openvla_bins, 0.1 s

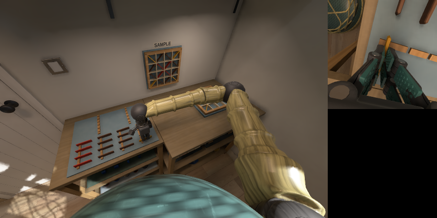R -117 179 692, 0 71 70, -42 -64 64, 5. Base. Camera 1457, 0 -71 -70

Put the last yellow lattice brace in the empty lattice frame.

130 121 122 128 128 128 0 128 128 128
